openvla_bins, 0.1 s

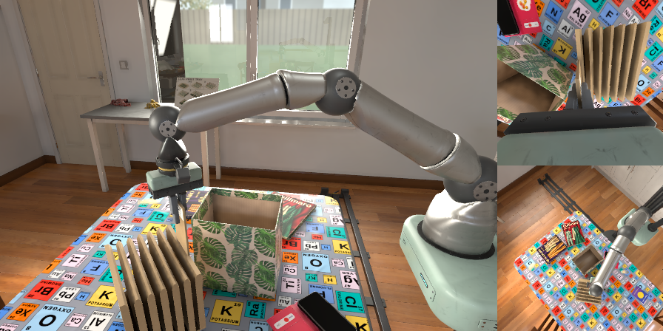R -162 120 700, 1 91 40, -86 21 -47, 5. Base. Camera 691, 0 -91 -40

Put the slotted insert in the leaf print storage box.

128 121 117 128 137 133 0 128 128 128
